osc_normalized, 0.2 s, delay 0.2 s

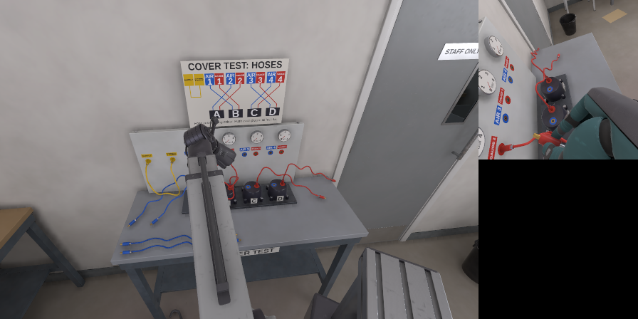R 364 -544 1205, 49 -64 -59, -85 -21 -49, 0, tips 19 40 122, 16 62 122, 7 33 70, -7 29 64, -17 30 64. Base. Head -64 35. Camera -9 91 1696, 35 -74 -58, -90 -43 0

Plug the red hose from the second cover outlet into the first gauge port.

[0.236, -0.016, -0.160, 0.039, 0.049, 0.161, 1.00, 0.000, 0.000, 0.000, 0.000, 0.000, 0.000, 0.000, 0.000, 0.000, 0.000, 0.000, 0.000, 0.000, 0.000, 0.000, 0.000, 0.000, 0.000, 0.000, 0.000]
